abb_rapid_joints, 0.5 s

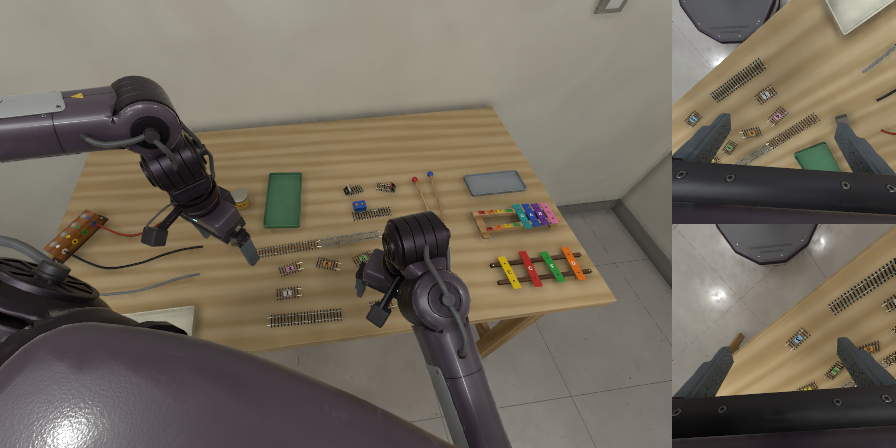R joints 7 -6 -43 105 2 -114 41, 372 49 199, 0 0 -100, 0 100 0, 110. L joints 20 96 -35 126 -70 -1 116, 330 362 236, 4 -9 -99, 12 99 -9, 110. Torso joints 874. Camera 119 36 774, 52 26 -82, 44 -90 0
T_ROB_R: MoveAbsJ [7.2,-5.6,-42.5,104.8,2.0,-113.8,41.1], vmax, fine, tool0;
T_ROB_R: g_MoveTo 110.0;
T_ROB_L: MoveAbsJ [19.5,95.7,-34.8,126.2,-69.8,-1.2,116.0], vmax, fine, tool0;
T_ROB_L: g_MoveTo 110.0;
Set_torso [873.8];

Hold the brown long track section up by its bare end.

T_ROB_R: MoveAbsJ [7.2,-5.5,-42.5,104.9,2.0,-113.9,41.0], vmax, fine, tool0;
T_ROB_L: MoveAbsJ [40.9,82.3,-60.7,107.7,-68.3,-5.0,87.0], vmax, fine, tool0;
